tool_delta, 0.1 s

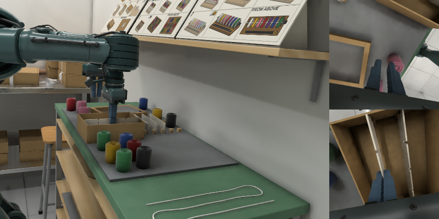R -161 298 1059, -1 100 0, -45 -1 89, 2. L -260 243 1245, -1 100 0, -80 -1 -60, 13. Base. Camera 369, 2 22 97, 100 -9 0

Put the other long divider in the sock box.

R500500506500500500499 L500500500
